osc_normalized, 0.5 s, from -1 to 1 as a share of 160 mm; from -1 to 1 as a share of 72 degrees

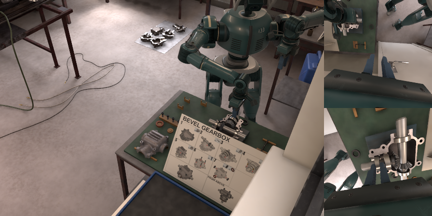R 511 -110 1006, 1 -1 -100, 81 -59 2, 13. L 449 81 1259, 0 -1 -100, -70 71 -1, 22. Base. Camera 1663 -472 2157, -72 0 -69, 1 100 -1

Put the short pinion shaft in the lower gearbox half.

[0.000, 0.002, -0.075, 0.000, 0.000, 0.000, 0.99, 0.000, 0.000, 0.000, 0.000, 0.000, 0.000, 0.60, 0.000, 0.000, 0.000]
